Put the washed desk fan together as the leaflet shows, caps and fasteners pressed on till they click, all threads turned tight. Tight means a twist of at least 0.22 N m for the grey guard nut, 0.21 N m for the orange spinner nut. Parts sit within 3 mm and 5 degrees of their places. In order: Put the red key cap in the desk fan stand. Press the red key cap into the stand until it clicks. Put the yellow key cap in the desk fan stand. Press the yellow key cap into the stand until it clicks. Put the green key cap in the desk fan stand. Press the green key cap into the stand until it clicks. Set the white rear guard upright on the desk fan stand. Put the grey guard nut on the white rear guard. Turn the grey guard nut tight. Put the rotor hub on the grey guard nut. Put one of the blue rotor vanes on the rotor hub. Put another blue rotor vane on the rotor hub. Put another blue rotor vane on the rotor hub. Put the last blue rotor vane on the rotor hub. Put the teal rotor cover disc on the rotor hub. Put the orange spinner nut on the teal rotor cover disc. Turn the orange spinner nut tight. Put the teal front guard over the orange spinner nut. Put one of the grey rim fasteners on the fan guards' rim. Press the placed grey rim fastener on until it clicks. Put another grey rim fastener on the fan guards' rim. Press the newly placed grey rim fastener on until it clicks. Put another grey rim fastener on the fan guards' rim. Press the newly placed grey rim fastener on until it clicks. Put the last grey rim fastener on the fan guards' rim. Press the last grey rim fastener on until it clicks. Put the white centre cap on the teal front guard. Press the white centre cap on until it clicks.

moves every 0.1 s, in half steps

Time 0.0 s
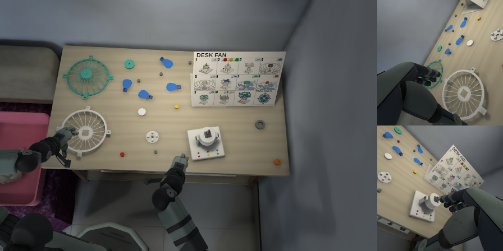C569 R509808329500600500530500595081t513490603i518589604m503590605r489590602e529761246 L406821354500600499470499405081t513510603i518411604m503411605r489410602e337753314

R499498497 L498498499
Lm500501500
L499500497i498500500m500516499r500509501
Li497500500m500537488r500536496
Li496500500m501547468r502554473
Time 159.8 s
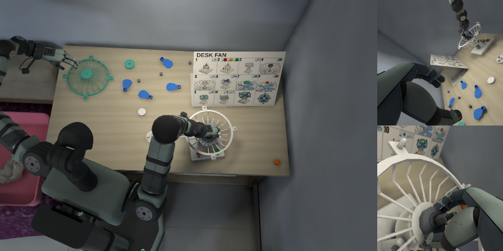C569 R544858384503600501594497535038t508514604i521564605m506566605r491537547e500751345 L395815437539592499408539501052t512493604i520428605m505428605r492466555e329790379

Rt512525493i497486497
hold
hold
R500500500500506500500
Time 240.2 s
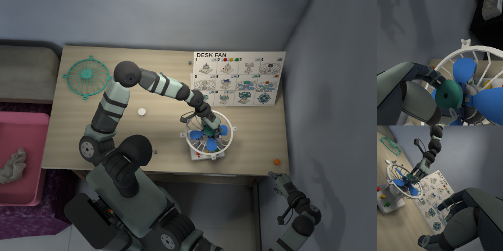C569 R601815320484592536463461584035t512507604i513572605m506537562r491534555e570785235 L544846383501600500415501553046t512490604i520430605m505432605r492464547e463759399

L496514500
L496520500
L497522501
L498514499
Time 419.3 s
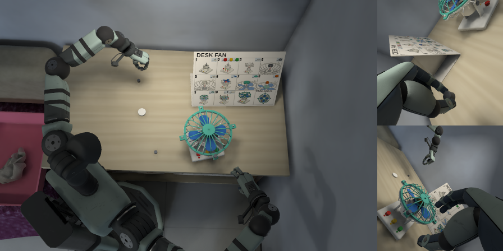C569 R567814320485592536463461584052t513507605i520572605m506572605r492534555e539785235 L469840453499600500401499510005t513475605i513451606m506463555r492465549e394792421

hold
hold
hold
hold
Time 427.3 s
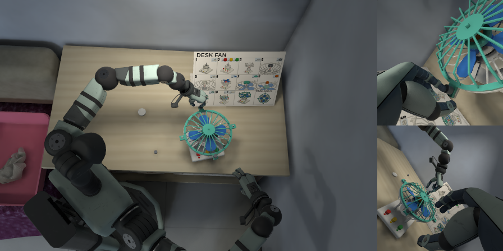C569 R568815320485592536463461584052t513507605i520572605m506572605r492534555e539785234 L531846411501600500400501510011t512478604i513445605m505464562r492466555e439793413

L494524501
Li500498501
Li500497501
Li499496502
Li499495502
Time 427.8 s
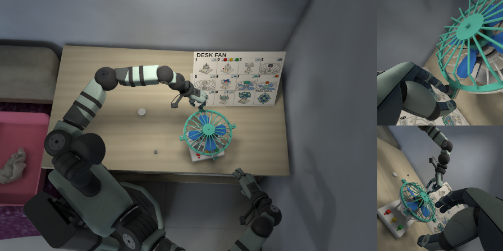C569 R568815320485592536463461584052t513507605i520572605m506572605r492534555e539785234 L531846411502600500400502510010t513478604i513447605m505464562r492466555e439793413

hold
L493526500i499494501
L494530501
Li499493502
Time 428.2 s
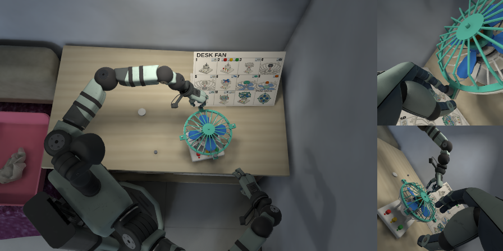C569 R568815320485592536463461584052t513507605i520572605m506572605r492534555e539785234 L531846411502600500400502510010t513478604i513447604m505464562r492466555e439794413

hold
Li499491502
hold
L491528499i499490502
L491518499i499490502
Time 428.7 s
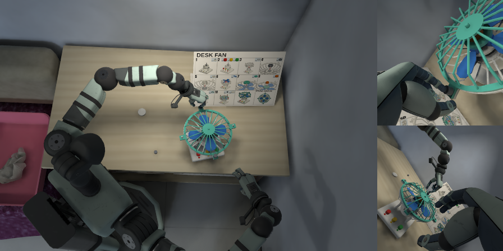C569 R568815320485592536463461584052t513507605i520572605m506572605r492534555e539785234 L531846411502600500400502510010t513478604i513445605m505464563r492466555e439794413

L493508500i499490502
L494498501
L496490502e508500495
L497490501e508500495
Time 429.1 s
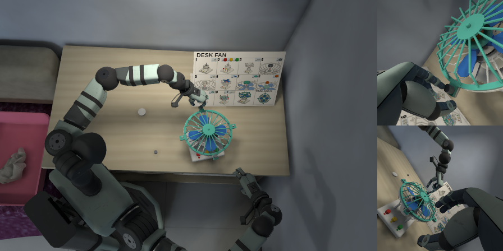C569 R569815320485592536464461584052t513507605i520572605m506572605r492534555e539785234 L531845412500600500400500510015t513478604i512437607m505464563r492466555e440793412

Li500503499
Li500506499
Li500506499
hold
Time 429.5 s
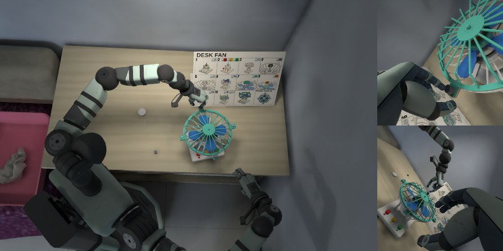C569 R568815320485592536464461584052t513507605i520572605m506572605r492534555e539786234 L531844411500600500400500510012t513478604i512442606m505464562r492466555e440793412

L494500501
L494502501
L494504501i500501500
L496508500
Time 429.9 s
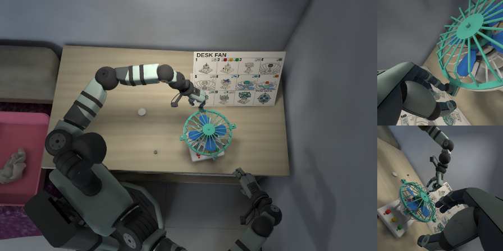C569 R568815320485592536464461584052t513507605i520572605m506572605r492534555e539786234 L530845412499600500400499510012t513478604i512443606m505464562r492466555e439793413

L496510500
L497514501
L497518501
L496522500
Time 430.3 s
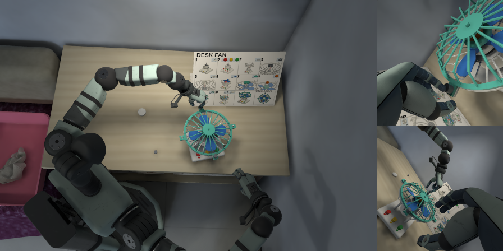C569 R568815320485592536463461584052t513507605i520572605m506572605r492534555e539786234 L531846411501600500400501510011t513478604i512445605m505464562r492466555e439794413

L494522501
hold
hold
L493526500
L493528500
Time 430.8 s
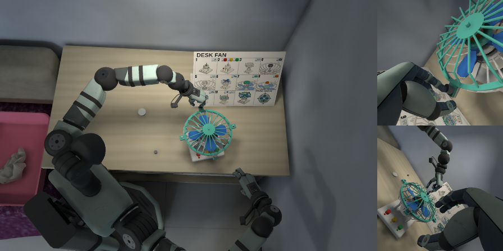C569 R568815320485592536464461584052t513507605i520572605m506572605r492534555e539785234 L531846412502600500400502510010t513478604i513446605m505464562r492466555e439794413

Li500497501
hold
L493528500i500496501
hold
L491528499i500495501
Li500495502
L491532499i500494502
L493534500
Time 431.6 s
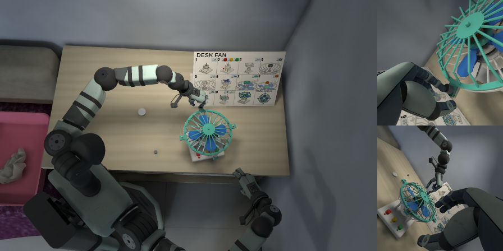C569 R568815320485592536463461584052t513507605i520572605m506572605r492534555e539785234 L531846412503600500400503509010t513478604i513446605m505464563r492466555e439794413

L491536499
L492536498i500493502
hold
Li500492502
L492534498
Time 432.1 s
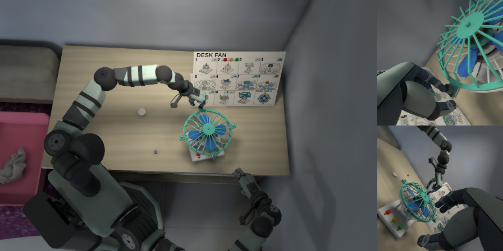C569 R568815320485592536463461584052t513507605i520572605m506572605r492534555e539785234 L531846412503600500400503509010t513478604i513446604m505464562r492466555e439795413

L492526498
L492514498i499491502
L492502498i499491502
L494492499i499492502
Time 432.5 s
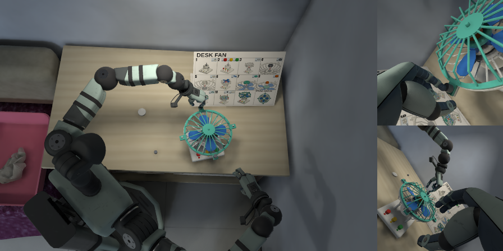C569 R569815320485592536464461584052t513507605i520572605m506572605r492534555e539785234 L530846412500600500400500509012t513478604i513442606m505464563r492466555e439794413

L496488500
Li500499500
Li500505499
Li500506498
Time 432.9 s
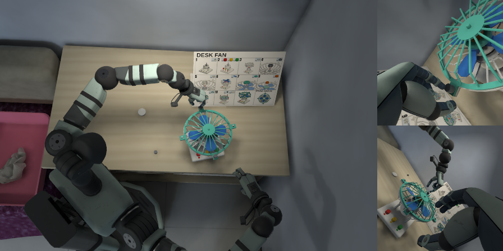C569 R568815320485592536464461584052t513507605i520572605m506572605r492534555e539786234 L530844412500600500400500510013t513478604i513440606m505464563r492466555e439792413

Li500505499
L498502496
L499504494
L499506494
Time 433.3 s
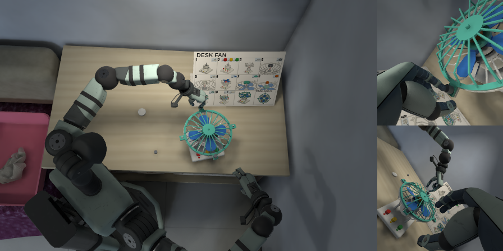C569 R569815320485592536464461584052t513507605i520572605m506572605r492534555e539786234 L530845411499600500400499510011t513478604i513443606m505464562r492466555e439792412

L498506496
L497510498
L496514500
L494518501
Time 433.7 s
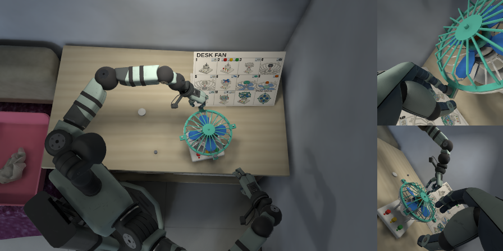C569 R568815320485592536463461584052t513507605i520572605m506572605r492534555e539786234 L531846411501600500400501510011t513478604i513444605m505464562r492466555e439793413

L494522501
L494522501
hold
hold
L492526502i500498501
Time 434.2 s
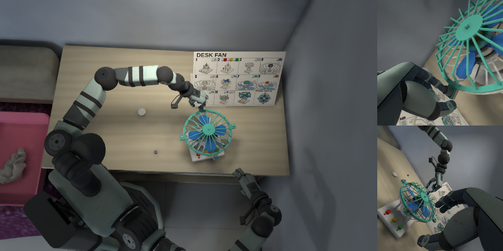C569 R568815320485592536463461584052t513507605i520572605m506572605r492534555e539785234 L531846411502600500400502510010t513478604i513446605m505464562r492466555e439794413

L492530502i500497501
Li500496501
hold
hold
L491518499i500495502
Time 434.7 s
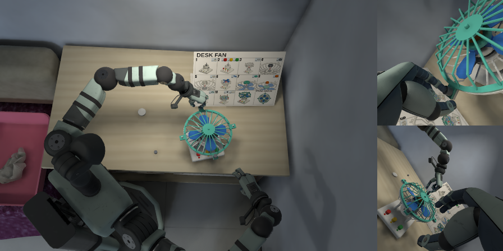C569 R568815320485592536463461584052t513507605i520572605m506572605r492534555e539785234 L531846411503600500400503509010t513478604i513446604m505464562r492466555e439794413

L491508499
L493498500i499495502
L494490501
L496490500e508498495
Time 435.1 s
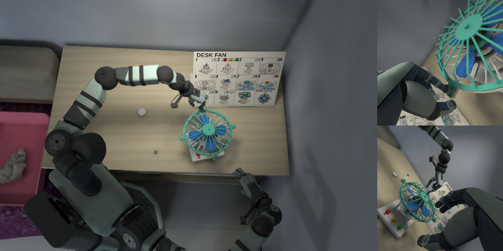C569 R569815320485592536464461584052t513507605i520572605m506572605r492534555e539786234 L530845411500600500400500510012t513478604i512441606m505464562r492466555e439792413

Li500501499e507502497
Li500503499
hold
hold
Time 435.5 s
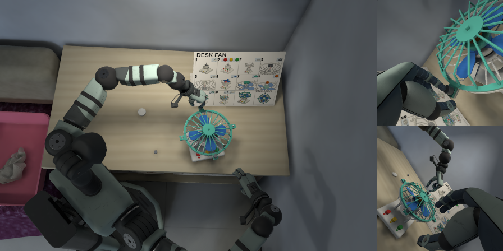C569 R568815320485592536464461584052t513507605i520572605m506572605r492534555e539786234 L530844411500600500400499510012t513478604i513443606m505464563r492466555e439792412

L494500501
L493500503
L493504503
L494508501
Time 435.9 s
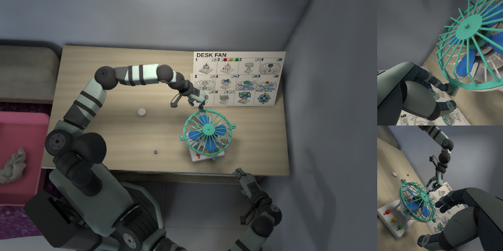C569 R568815320485592536464461584052t513507605i520572605m506572605r492534555e539786234 L530845411499600500400499510011t513478604i513443606m505464563r492466555e439793413

L497512501
L497512501
L496518500
L496522500
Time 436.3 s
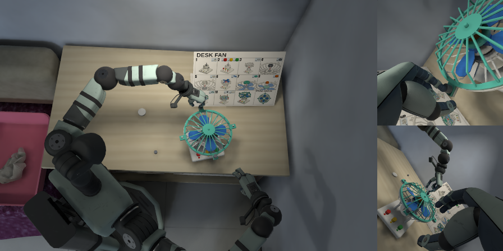C569 R568815320485592536463461584052t513507605i520572605m506572605r492534555e539786234 L530846411501600500400501510011t513478604i513445605m505464563r492466555e439794413

L494522501
hold
Li500497501
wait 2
L493524500i500496501
L493528500
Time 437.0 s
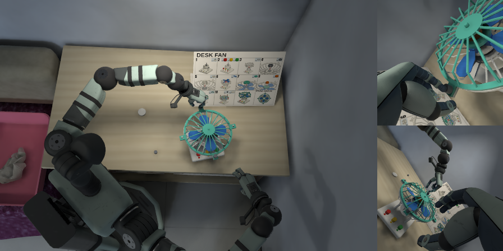C569 R568815320485592536463461584052t513507605i520572605m506572605r492534555e539785234 L530846411502600500400502510010t513478604i513446605m505464562r492466555e439794413

Li500495501
L493528500
Li499494502
hold
L493526500i499493502
L493518500i499492502
L493508500
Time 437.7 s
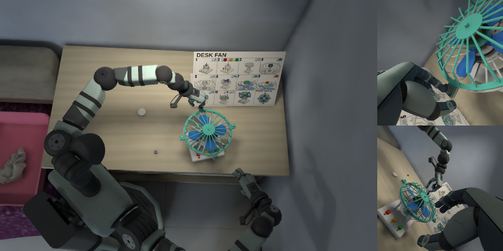C569 R568815320485592536463461584052t513507605i520572605m506572605r492534555e539785234 L530846411502600500400502510010t513477604i513446604m505464563r492466555e439794413

L493498500i499492502
L496490500
L496488500
Li500501500
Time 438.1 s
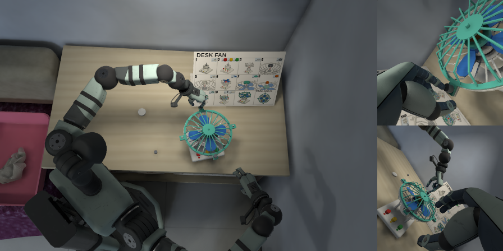C569 R569815320485592536464461584052t513507605i520572605m506572605r492534555e539786234 L530845411500600500400500510014t513477604i512438607m505464563r492466555e439792413

Li500505499
hold
hold
L500502500i500502499
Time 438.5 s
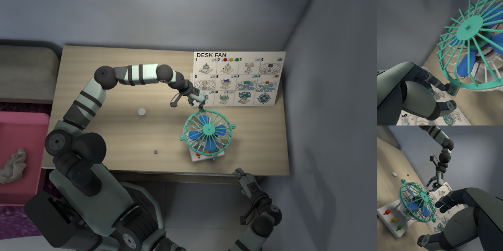C569 R568815320485592536464461584052t513507605i520572605m506572605r492534555e539786234 L530844411500600500400500510012t513478604i512442606m505464562r492466555e439792413

L503504499
L500506500
L498508499
L496512500501498498500
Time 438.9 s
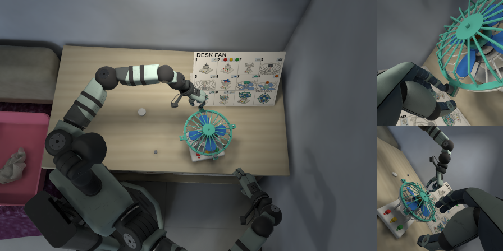C569 R569815320485592536464461584052t513507605i520572605m506572605r492534555e539786234 L530846411499600500400499510011t513478604i513444605m505464562r492466555e439793412

L496514500
L496518500
L494522501i500499501
L494522501
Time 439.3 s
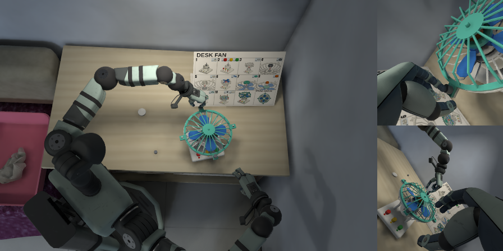C569 R568815320485592536463461584052t513507605i520572605m506572605r492534555e539785234 L531846411502600501400502509010t513478604i513445604m505464562r492466555e439793413

hold
Li500497501
hold
Li500496502
L493526500i500495502
L493528500
L491530499i499494502
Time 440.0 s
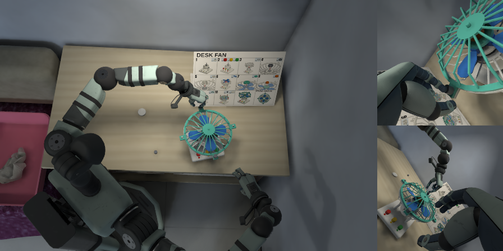C569 R568815320485592536463461584052t513507605i520572605m506572605r492534555e539785234 L531846411503600501400503509010t513477604i513447605m505464562r492466555e439794413

Li499493502
hold
Li500492501
L493528500
L493520500i500491501
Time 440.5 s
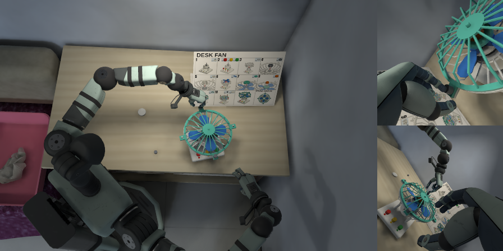C569 R568815320485592536463461584052t513507605i520572605m506572605r492534555e539785234 L531846411503600501400503509010t513477604i513446605m505464563r492466555e439794413

L493508500i499491502e513504494
L493498500
L496490500i499492502
L497490498
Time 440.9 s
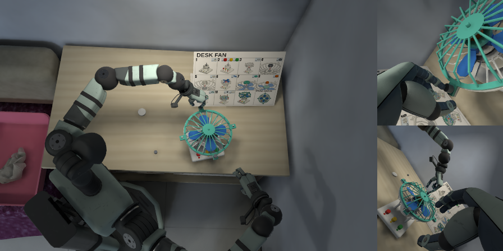C569 R569815320485592536464461584052t513507605i520572605m506572605r492534555e539786234 L531845411500600500400500509014t513477604i512438607m505464563r492466555e439793413

L497492498i500501500
Li500506499
hold
Li500504499
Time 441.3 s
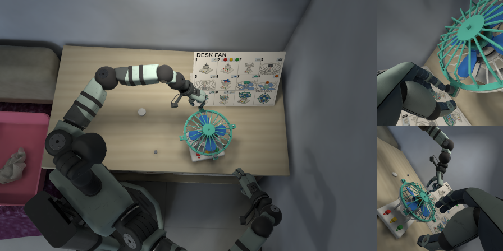C569 R568815320485592536464461584052t513507605i520572605m506572605r492534555e539786234 L530844411500600501400500509012t513478604i512442606m505464562r492466555e439793413

L497500501499502502500
L500502500
L500504500
L497508498
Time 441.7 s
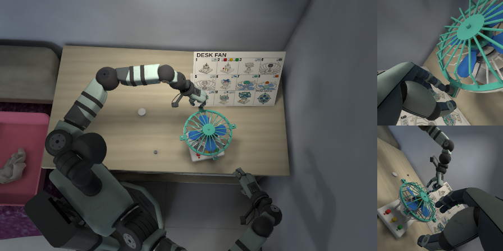C569 R569815320485592536464461584052t513507605i520572605m506572605r492534555e539786234 L531845411499600500400499510012t513478604i513443606m505464562r492466555e440793412

L496512500
L496514500
L494518501
L494522501
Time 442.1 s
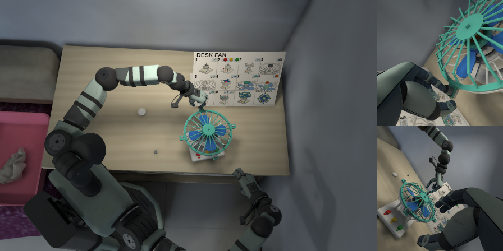C569 R568815320485592536463461584052t513507605i520572605m506572605r492534555e539786234 L531846411501600500400501510011t513478604i513444605m505464562r492466555e440794413

L494522501
L494522501
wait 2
L492526502i500498501
L492528502
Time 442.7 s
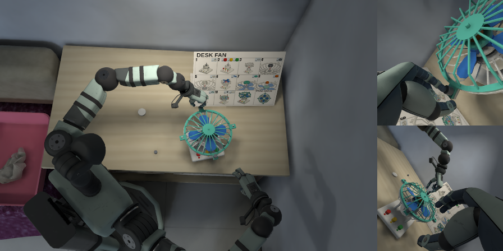C569 R568815320485592536464461584052t513507605i520572605m506572605r492534555e539786234 L531846411502600500400502510010t513478604i513445605m505464562r492466555e440794413

L492530502i500497501
hold
Li500496501
hold
L491526499i500495502
L491518499
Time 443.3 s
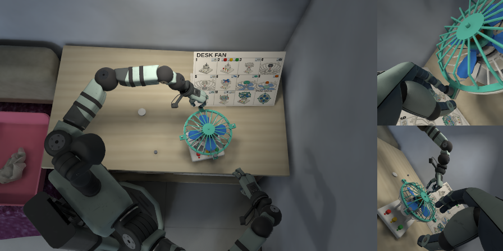C569 R568815320485592536463461584052t513507605i520572605m506572605r492534555e539786234 L531846411502600500400502510010t513478604i513445604m505464562r492466555e439794413

L491508499i500494502
L493498500
L496490500
Li499497501
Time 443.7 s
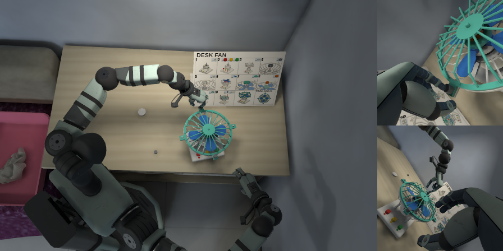C569 R569815320485592536464461584052t513507605i520572605m506572605r492534555e539786234 L531845411500600500400500510013t513478604i513441606m505464563r492466555e440793412

L497492498i499501499
Li500503499
Li500503499
Lt500502500i500500499
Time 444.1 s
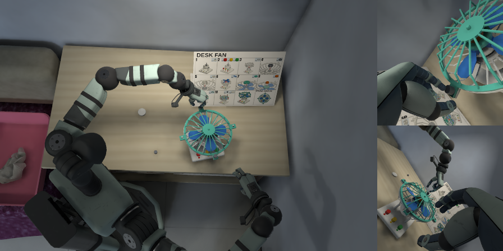C569 R568815320485592536464461584052t513507605i520572605m506572605r492534555e539786234 L531844411499600500400499510012t513478604i513442606m505464563r492466555e440792412

L500498500t500504500i500497500
L506498499t500504500
L511498497
L514498497
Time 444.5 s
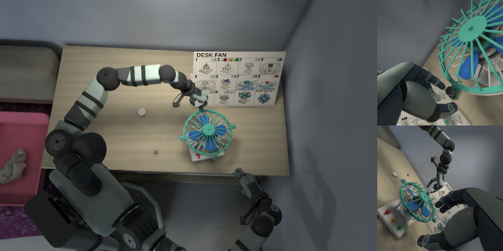C569 R568815320485592536464461584052t513507605i520572605m506572605r492534555e539786234 L532844411499600500400499510017t512481604i513440606m505464563r492466555e442792411

L512502496
L508506498
L503512499
L498514499
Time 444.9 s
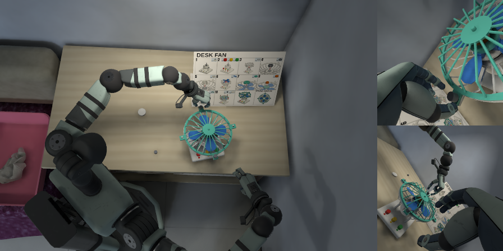C569 R569815320485592536464461584052t513507605i520572605m506572605r492534555e539786234 L535846411499600500400499510017t512482604i513440606m505464563r492466555e444792409

L496514500
L496512500t500498500i500502500
L497510501t500495500i500506500
L497508501
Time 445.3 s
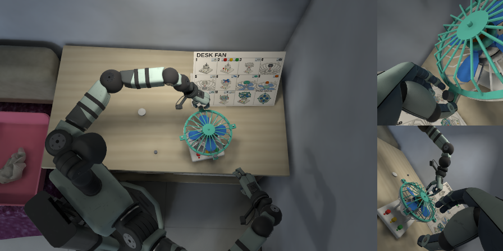C569 R568815320485592536464461584052t513507605i520572605m506572605r492534555e539786234 L535848411499600500400499510015t512480604i513442606m505464563r492466555e444794410

Lt500496500i500506500
Lt500496500i500506500
Li500506500
Lt500497500i500502499
